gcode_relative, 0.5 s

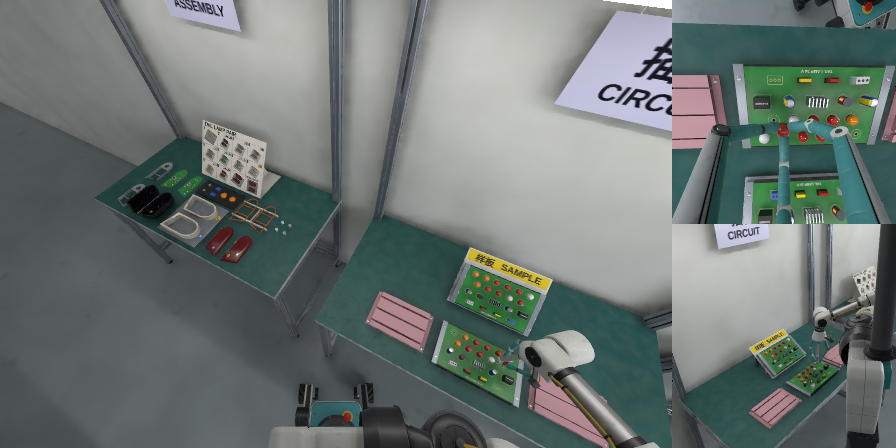R 241 -583 840, 6 3 -100, 84 53 7, 13, tips 0 -13 198, 10 6 199, -11 7 199. Base. Camera 72 -11 1878, 59 1 -81, 0 -100 -1

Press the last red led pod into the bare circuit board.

G91 G1 X-3.4 Y-8.5 Z-8.5 A0.1 B-0.2 C0.0 S43.4
